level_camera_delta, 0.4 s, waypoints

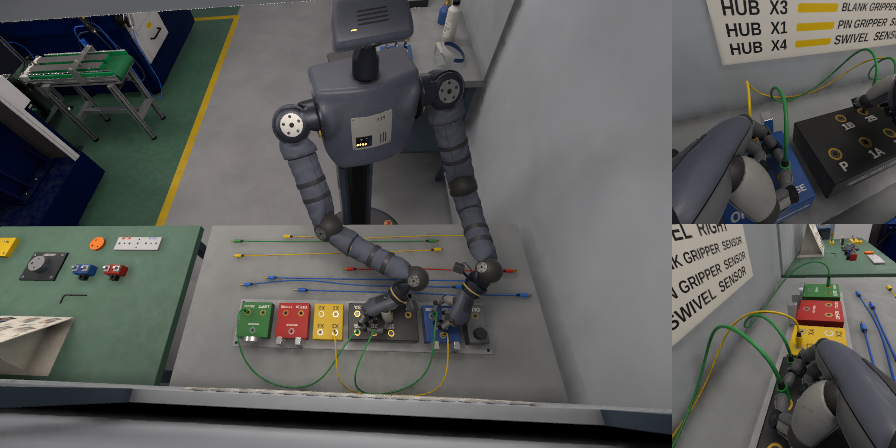R 41 975 159, -10 75 -65, -99 -3 12, 2, tips 19 34 106, 18 57 108, 7 45 63, -10 43 55, -22 42 51. L 232 988 212, -61 79 5, 13 4 99, 2, tips 19 -35 107, 18 -58 109, 6 -45 63, -10 -42 56, -22 -42 51. Base. Camera 1053, -7 87 49, 100 8 0

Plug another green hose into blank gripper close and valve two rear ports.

R501495496500500500498t499510495i502490494m500500499r500500500l501499500 L500503501501500500498t502481487i504520487m500500500r499500501l500500500 B500500500
